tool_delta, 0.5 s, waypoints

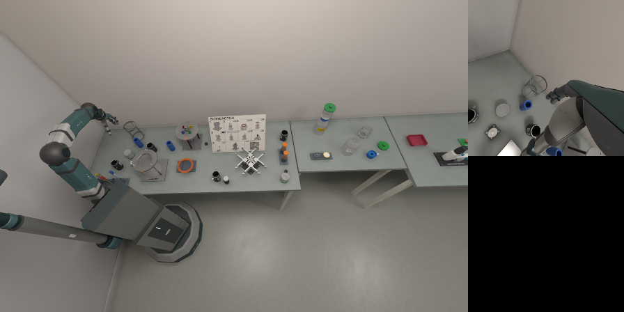R -879 1011 802, 4 96 -29, -13 29 95, 96, tips 15 -12 123, 21 105 124, 4 106 125. Base. Camera 1380, -6 87 48, 100 7 0

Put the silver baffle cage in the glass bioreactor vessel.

R500500500500500500446t508558498i500498501m500490500 B500500500
